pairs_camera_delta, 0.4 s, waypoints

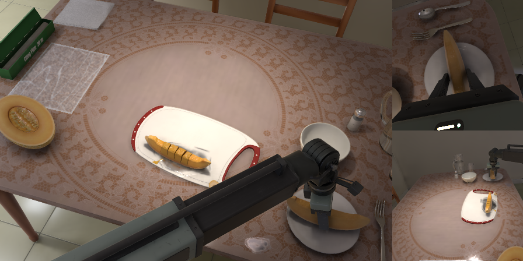R 351 234 1044, 27 68 68, -32 73 -60, 49. Camera 981, 3 -63 -78

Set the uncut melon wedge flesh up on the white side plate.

position x=+0 y=+6 z=+8 rotation rx=-0.2 ry=+0.4 rz=-0.4 grip=-2
